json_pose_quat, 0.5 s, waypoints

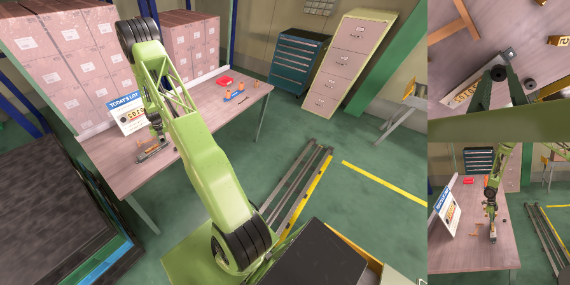R 844 -75 45, 0 0 -100, -27 -96 0, 28. Base. Camera 2 145 886, 53 -42 -73, -62 -78 0
{"arm": {"position": [0.844, -0.075, 0.045], "rotation": [0.001, 0.990, -0.138, 0.000], "gripper": 0.028}, "base": [0.000, 0.000, 0.000]}

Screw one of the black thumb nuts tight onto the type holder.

{"arm": {"position": [0.845, -0.075, 0.046], "rotation": [0.001, 0.932, -0.362, -0.001], "gripper": 0.018}, "base": [0.000, 0.000, 0.001]}
